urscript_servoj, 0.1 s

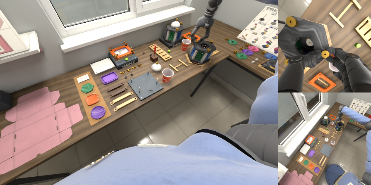R joints 107 51 -115 63 -84 14 39, 872 -655 155, 0 -1 -100, 49 87 0, 14, tips 0 -20 177, 15 18 178, -15 16 177. Torso joints 606. Base. Camera 127 -22 649, 55 -10 -83, -19 -98 -1
servoj([1.8741, 0.8928, -2.0149, 1.0981, -1.4674, 0.2464, 0.6875])
rq_move(231)
set_thumb([0.000, -0.020, 0.177])
set_index([0.015, 0.018, 0.178])
set_middle([-0.015, 0.016, 0.177])
set_torso([0.606])
set_base([0.000, 0.000, 0.0000])

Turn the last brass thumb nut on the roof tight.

servoj([1.8724, 0.8969, -2.0123, 1.1071, -1.4666, 0.2477, 1.1031])
rq_move(255)
set_thumb([0.000, -0.009, 0.173])
set_index([0.015, 0.010, 0.176])
set_middle([-0.015, 0.011, 0.176])
set_base([0.000, 0.000, -0.0003])
